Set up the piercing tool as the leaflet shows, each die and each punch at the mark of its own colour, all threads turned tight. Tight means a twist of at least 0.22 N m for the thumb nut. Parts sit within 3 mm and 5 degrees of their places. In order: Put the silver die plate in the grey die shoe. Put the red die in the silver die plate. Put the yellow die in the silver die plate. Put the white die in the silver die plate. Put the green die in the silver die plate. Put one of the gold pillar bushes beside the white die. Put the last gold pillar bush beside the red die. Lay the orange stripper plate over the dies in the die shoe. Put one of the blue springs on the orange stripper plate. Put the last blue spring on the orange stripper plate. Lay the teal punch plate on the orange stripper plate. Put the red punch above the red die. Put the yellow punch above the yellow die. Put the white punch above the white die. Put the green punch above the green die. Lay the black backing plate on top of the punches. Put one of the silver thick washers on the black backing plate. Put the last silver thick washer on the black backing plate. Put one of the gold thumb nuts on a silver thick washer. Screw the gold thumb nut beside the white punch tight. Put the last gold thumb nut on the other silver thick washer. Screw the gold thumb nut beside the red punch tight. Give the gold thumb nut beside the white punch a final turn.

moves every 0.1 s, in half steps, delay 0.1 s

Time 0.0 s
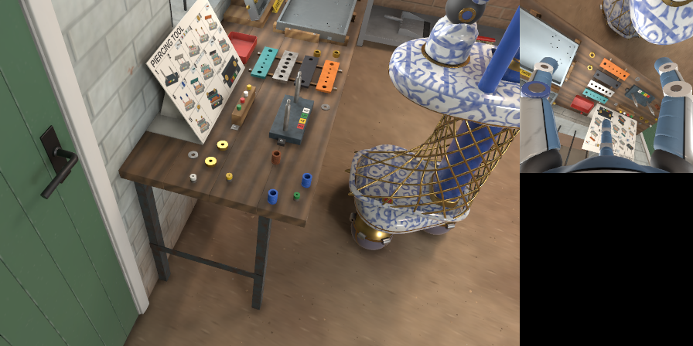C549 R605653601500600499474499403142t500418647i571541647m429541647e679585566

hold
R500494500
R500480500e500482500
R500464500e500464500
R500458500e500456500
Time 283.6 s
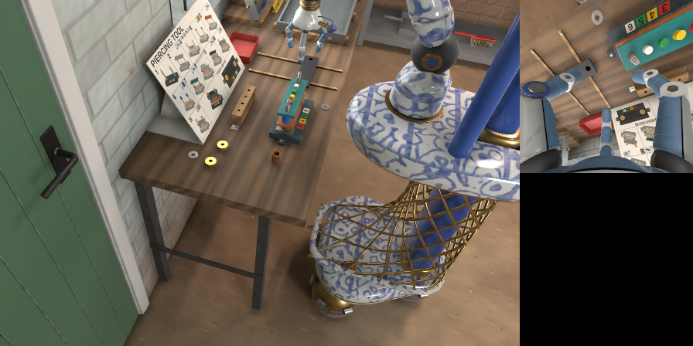C549 R551705556501600500403501475083t500451647i543525647m457525646e583585506

R518510568500528500500
R516518569500528500500
R514526566502528499500
R514536559502526499500
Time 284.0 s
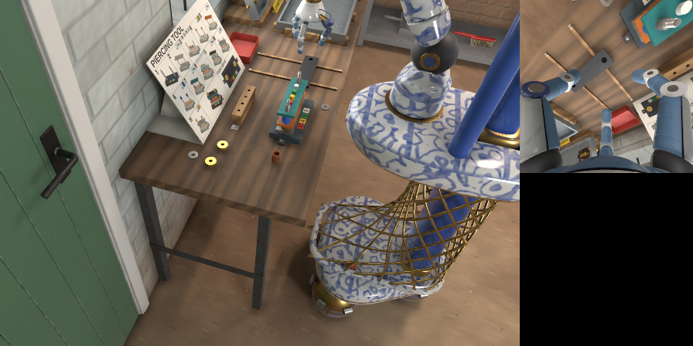C549 R555709571500600499400500496083t500450647i543525647m457525646e579590514

R513544553501526502500
R510552546501524502500
R509560537501520502500
R505566528501518502500
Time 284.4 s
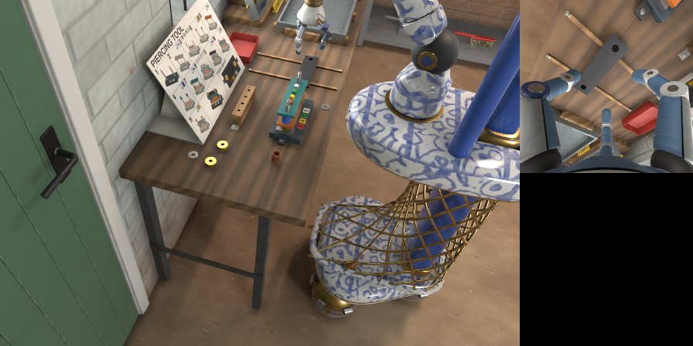C549 R558719582500600499401500515083t500450647i543525647m457525646e574599524

R504568520501516502500
R504568514502514499500
R502564510502512499500
R500554504501508502500
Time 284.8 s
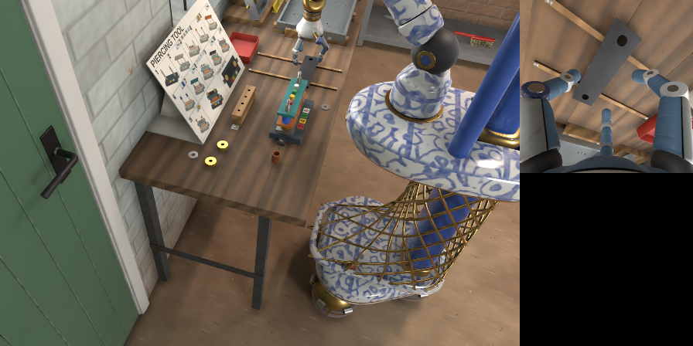C549 R559734586501600500404501527083t500450647i543525647m457525646e570609533

R499538503501504502500
R500518500
hold
hold
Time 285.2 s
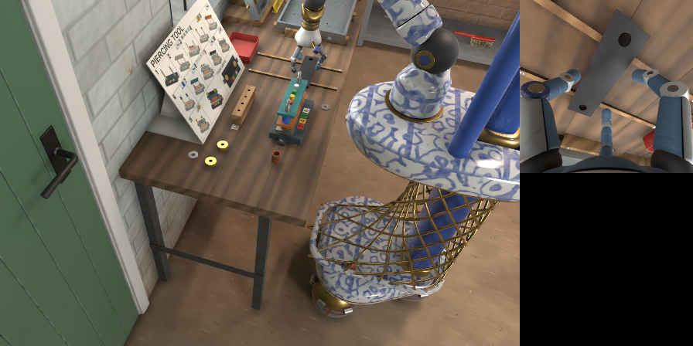C549 R559741587500600500404500529083t500450647i543525647m457525646e569615537

hold
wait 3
R501510502499502498500
R502520504498502494500t500503500i498498500m502498500e482522499
R501520502t500505500i496497500m504497500
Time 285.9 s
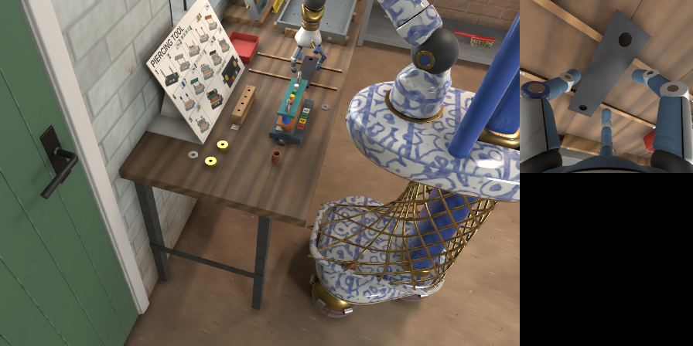C549 R559742587500600500405500530083t500450647i543525647m457525646e568616537

R500514500t500505500
R503506501t500505500i496498500m504498500
R500502500t500505500i496498500m504498500
Rt500501500i496498500m504498500
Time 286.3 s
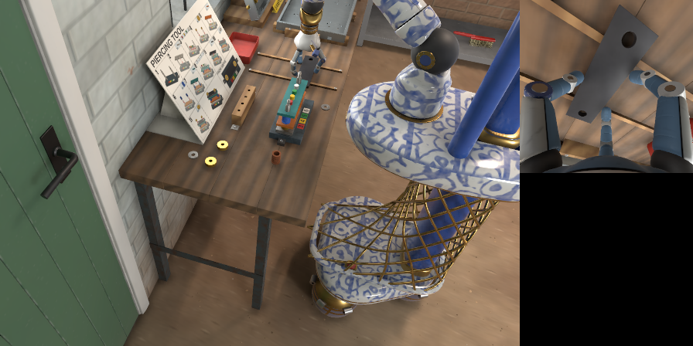C549 R559745587502600499405502530074t500455647i539522647m461522646e566619537

Ri496498500m504497500
Ri496497500m504497500
Ri496497500m504497500
Ri496497500m504497500
Rt500501500i495497500m504497500
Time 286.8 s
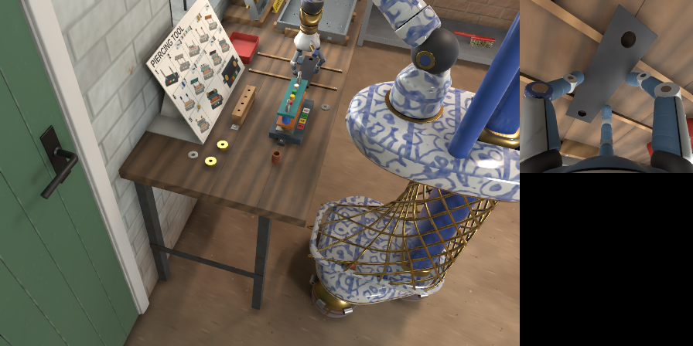C549 R559745587502600499405502530067t500455647i534520647m466520647e566619537

Rm504497500
Ri495496500m504497500
Rt500501500m504497500
Ri495496500m504496500
Rm504496500
Ri495495499m505496500
Rt500501500i494495499
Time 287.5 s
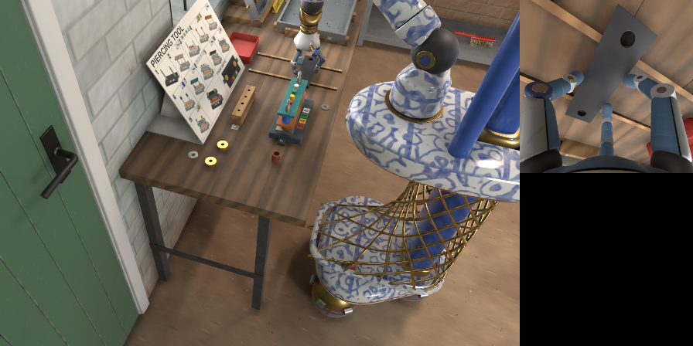C549 R559745587502600499405502530062t500454647i530519648m470519647e566619537

Rm505495499
Ri494495499m505495499
Rt500501499i495495499m505495499
Ri495494499m505495499
Rt500501499i495495499m505495499
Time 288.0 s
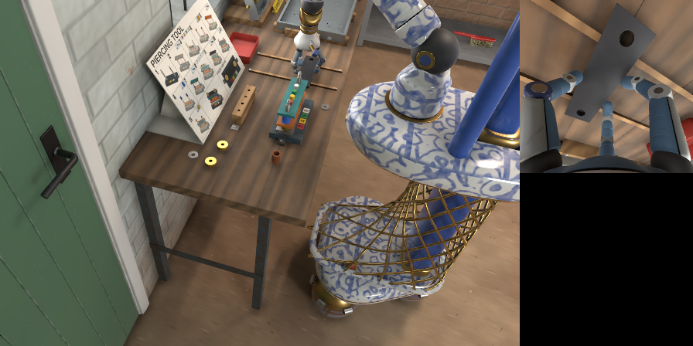C549 R559745587502600499405502530058t500453647i526517647m473518647e566619537

Rt500501500i495495499
Rt500501500i495495499m504495499
Rt500501500m504495499
Rt500501500i496495499
Rt500501500i496495500m504496500
Rt500501500m504496500
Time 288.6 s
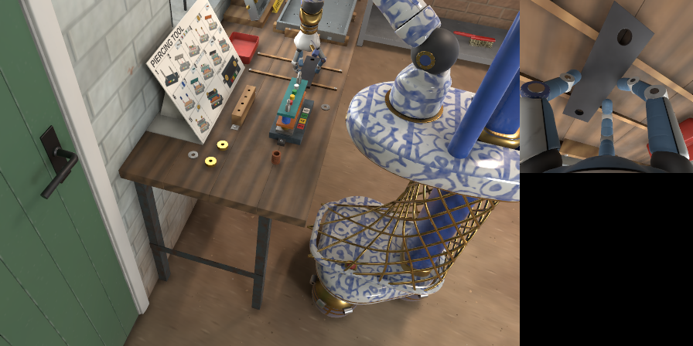C549 R559745587502600499405502530051t500450646i521514647m478514647e566619537

Ri495495500m504496500
Rt500501500i494495499m505495499
Rt500501500i494495499m505495499
Rt500501500i494494499m505495499
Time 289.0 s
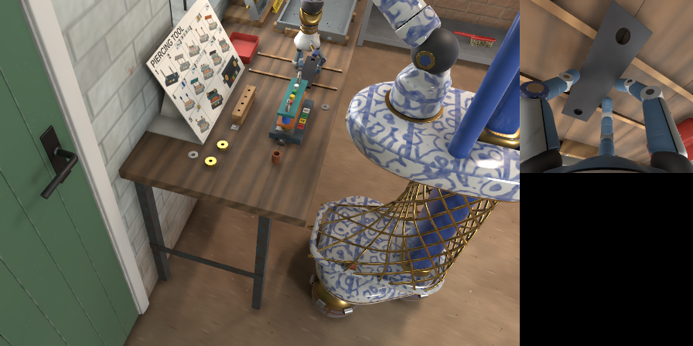C549 R559745587502600499405502530047t500448646i517512648m482512647e566619537

Rt500501500i494494499m505496499
Rt500501500i494494499m505496499
Rt500501500i494494498m505496499
Rt500501500i493494498m504496499
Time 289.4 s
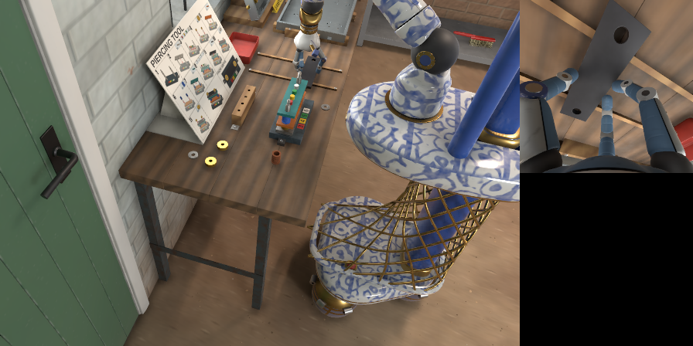C549 R559745587502600499405502530042t500446646i513510648m486510647e566619537

Rt500501500m504496499
Ri494494499m504496500
Rt500501500i495494499m504496500
Ri494494499m504496500
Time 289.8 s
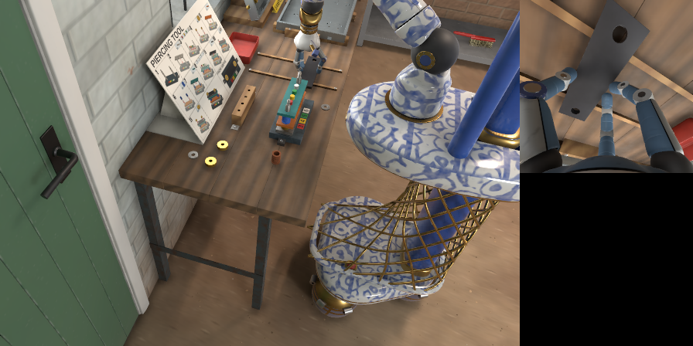C549 R559745587502600499405503530038t500444646i509508648m489508647e566619537

Rm505496499
Rm506495499
Rt500507500i492493495m506495496
Rt500511500i489491493m509493494
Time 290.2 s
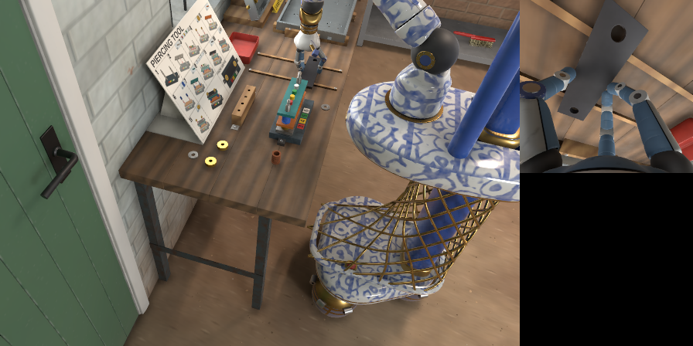C549 R559745587502600499405503530034t500443646i506506649m492506648e566619537

Rt500512500i488491492m510493493
Rt500511500i488491492m511494493
Rt500510500i487492492m512493493
R501500502t500511499i486491490m513493492
Rt500512499i485490490m514492491
Rt500513499i484490489m515492490
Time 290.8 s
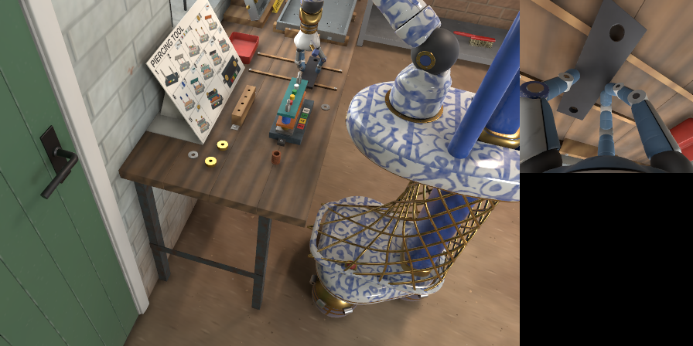C549 R559745587503600499405503530027t500449646i505503647m493503646e566619537

Rt500514499i483489488m516491490
Ri482489487m517491489
Rt500516498i481488486m518490488
Rt500517498i480488485m519490487
Rt500518498i479487484m520489486
Rt500519497i478487483m521489485
Rt500520497i477486482m522488484
Rt500521497i476486481m522488483
Rt500522496i475485480m523487482
Rt500523496i474485479m524487481
Ri475485479
Rt500519497i488493489m511494490
Rt500510499i515508499m485509500
Rt500504500i535519500m467519501
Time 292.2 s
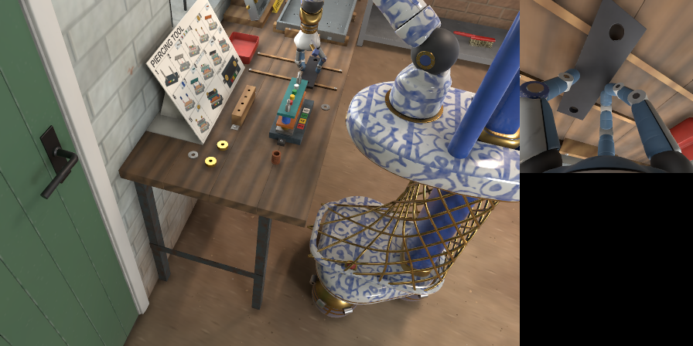C549 R559745587503600499405503530027t500449646i505504646m494504646e566619537

Ri537520501m465519502
Ri528515500
Ri512507499m489506499
hold
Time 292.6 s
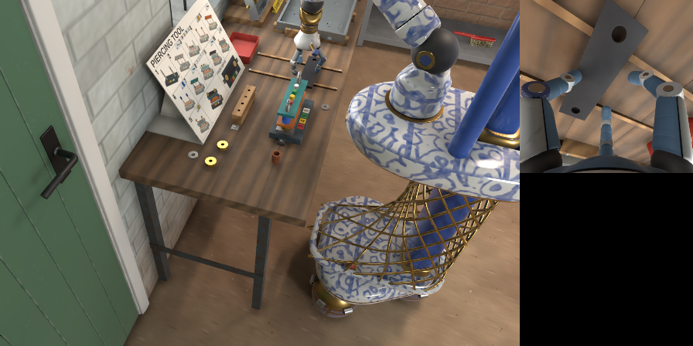C549 R559745587503600499405503530078t500451646i540523647m460523647e566619537

Rt500502501
Ri499500500
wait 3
R500498500
R502492499
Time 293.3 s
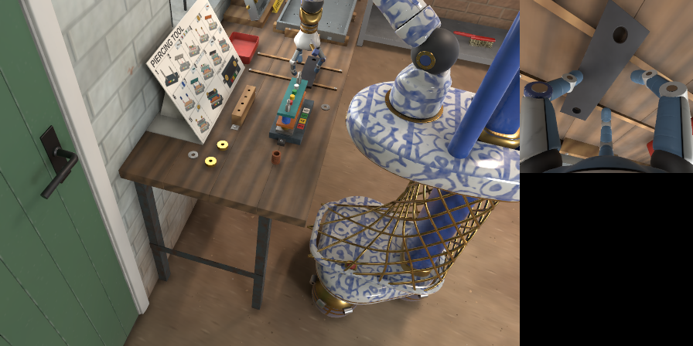C549 R559745587503600499405503530079t500453647i541524647m458524647e566619537

R504490498t500499499
R506490500
R510494498500502500500
R512498497
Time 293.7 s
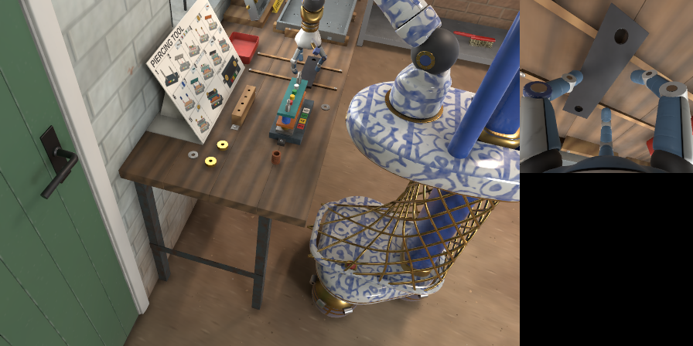C549 R560743587502600499405502530079t500453646i541524647m458524647e567617537

R512500497
R512500497500502500500
hold
hold
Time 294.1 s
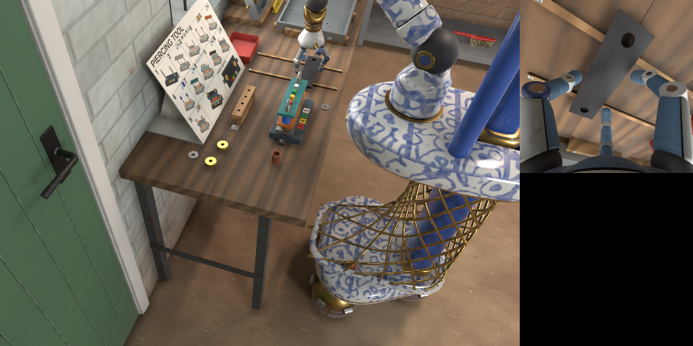C549 R562743587502600499405502532079t500452646i541524647m458524647e568616537

hold
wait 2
R498504501500498500500
R494510502
R496512502502498499500
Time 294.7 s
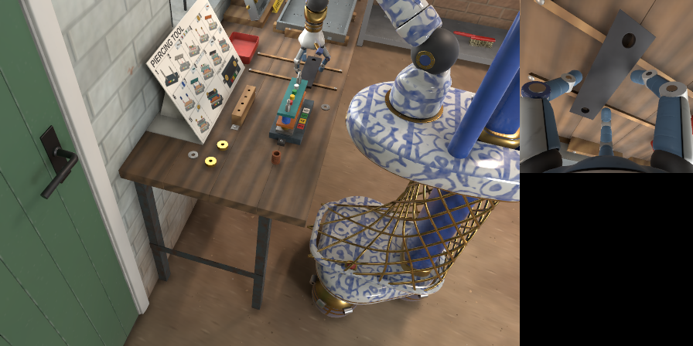C549 R562743587502600499405503531079t500452646i541524647m458524647e568616537

R498512501t500503500i498498500m503499500
R500512500t500505500i496497500m505498500
R500512500i496497500
Rt500500501i496498500m504497500
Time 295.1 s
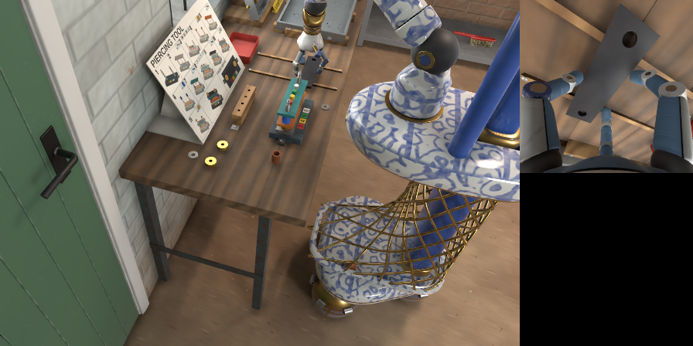C549 R562746587503600500405503530075t500455646i540523647m460523647e567618538

Ri496497500m504497500
R500502500i496497500m499500500
R500504500i496497500m499500500
Rt500501499i496497500
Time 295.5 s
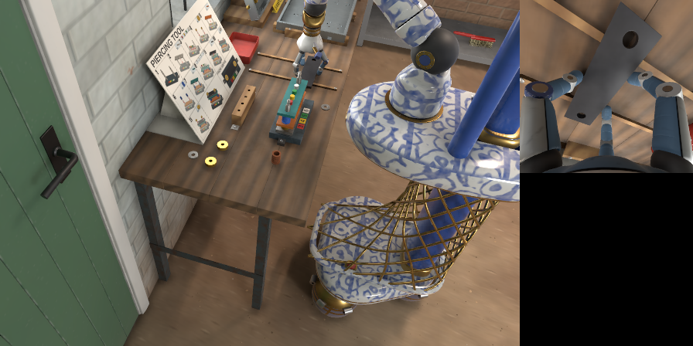C549 R562747587503600500405503530071t500453647i536521647m463522647e567619538

R502502499i496497500
R502504499i496496500
Ri496496500
R501502502i496496500
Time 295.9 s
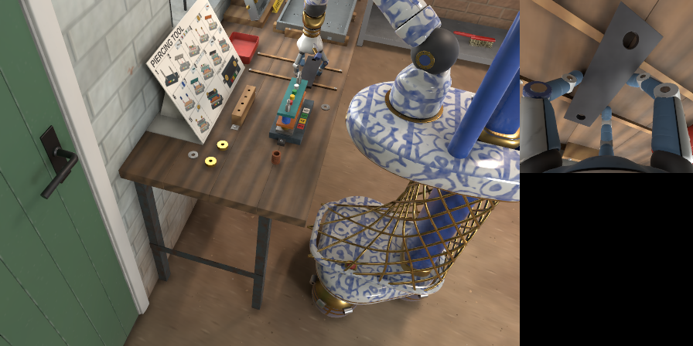C549 R562748587503600500405503530070t500454646i533521647m463522647e567619539

Ri496495499
Ri495495499
hold
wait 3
Ri496495499
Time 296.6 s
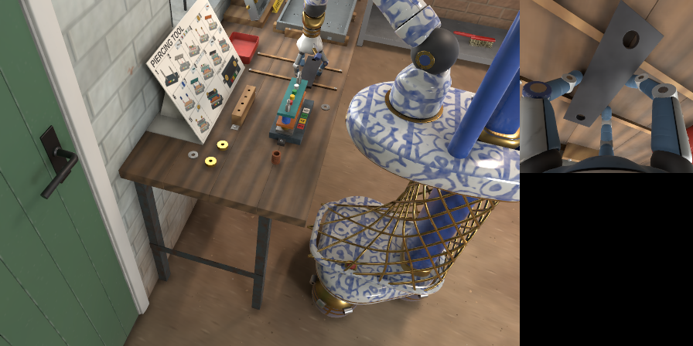C549 R562748587503600500405503531069t500453646i531520647m463522647e567620539

Rt500501500
Rt500511499i488490496m513492497
Rt500523495i475483488m527484491
Rt500532491i467478481m534480484
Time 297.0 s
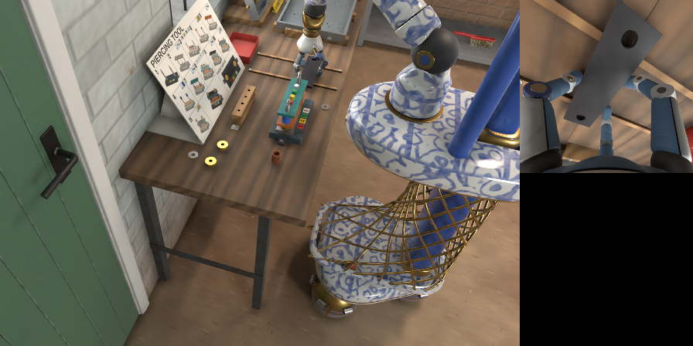C549 R562748587503600500405503530061t500454646i526519646m468520646e567620539

Rt500532490i475478484m524481488
Rt500537488i483477488m514480491
Rt500534489i484479487m514483491
hold
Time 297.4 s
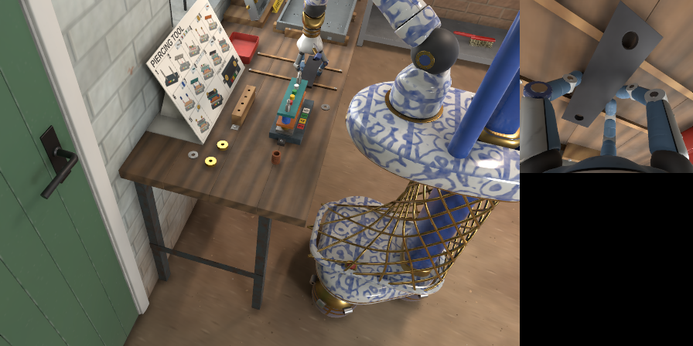C549 R562748587503600500405503530043t500454646i510518641m485518641e567620539

hold
R500496500i487478488m512482491
R500494500
R502492499i489477489m510481492
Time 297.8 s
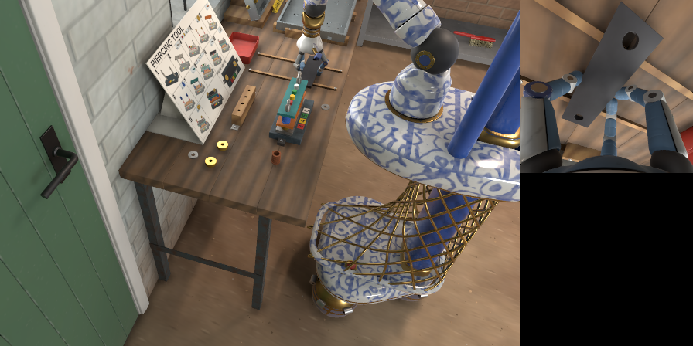C549 R562748587503600500405503530042t500454646i508518641m488517641e567620539

R502488499
R500488500
R500488500
R500488500i490476488m510480491
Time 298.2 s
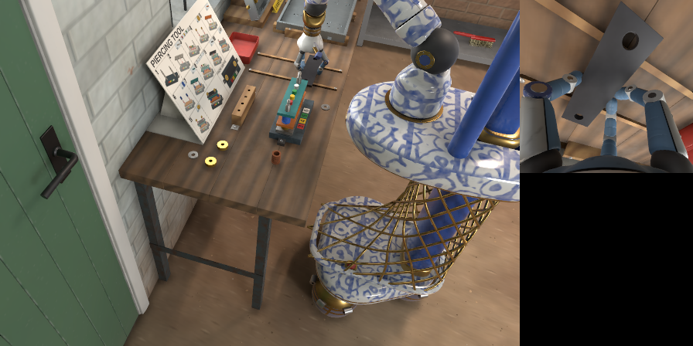C549 R562746587502600500405502530041t500454646i508518641m488517641e567618538

R502488499
R500490500
R500490500
hold
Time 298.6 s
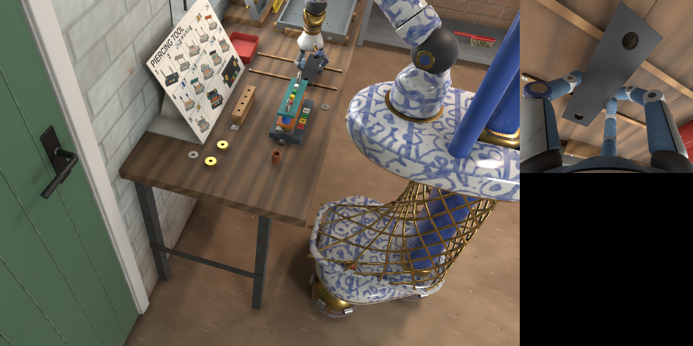C549 R562745587502600500405502530041t500454646i508517641m488517641e568618538

Ri491475488m509480491
R499490498
hold
hold
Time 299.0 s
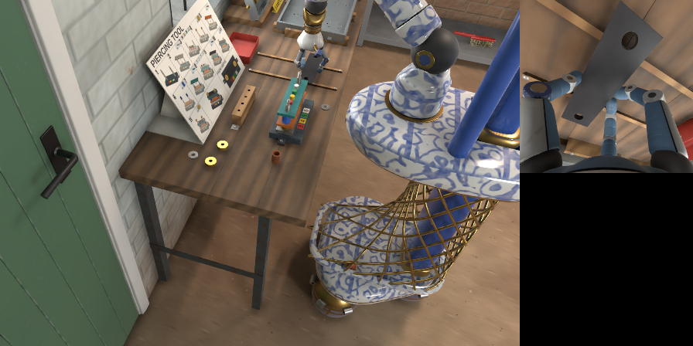C549 R562744587502600500405502530041t500454646i508517641m488517641e568617538

Ri491475489m508480492
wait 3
R501484497
R500472496i492475489m507480492
R500466494
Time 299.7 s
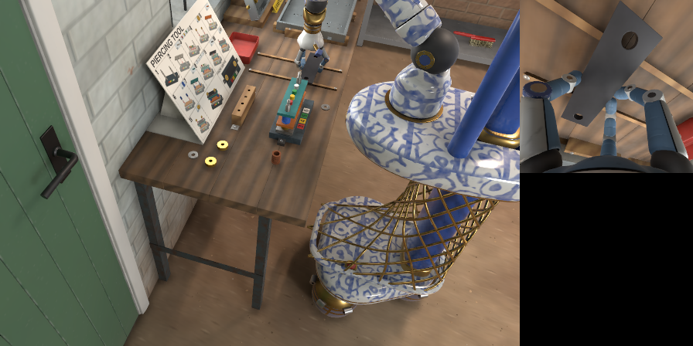C549 R562743587502600500405502530041t500454646i508517641m487516641e568616537

R498464494
R500464494i493474489
R500464494499500498500
R500468494
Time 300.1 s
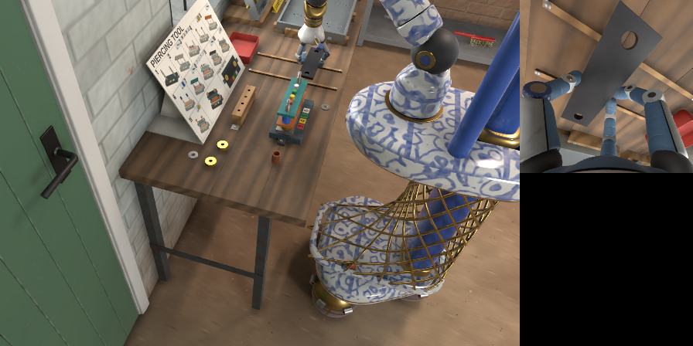C549 R561737586502600500405502531041t500453646i508516641m487516641e569611534

R498472494
R501482497i493474489m506480492e496494491
R502490499e496500495
Re497502499
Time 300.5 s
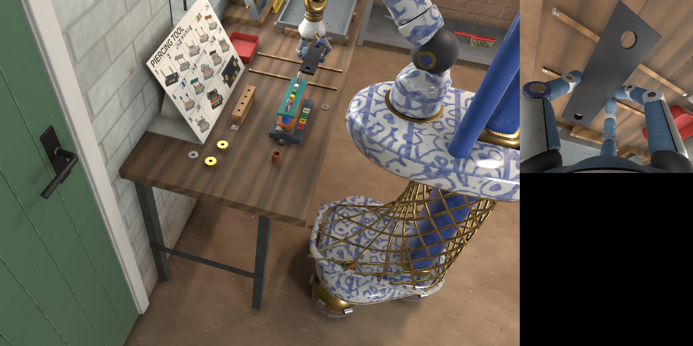C549 R561732585503600500405503530041t500453646i509516641m487516641e569608531

Rt500536489i494474490m505480493
hold
hold
R500482500
R499464498
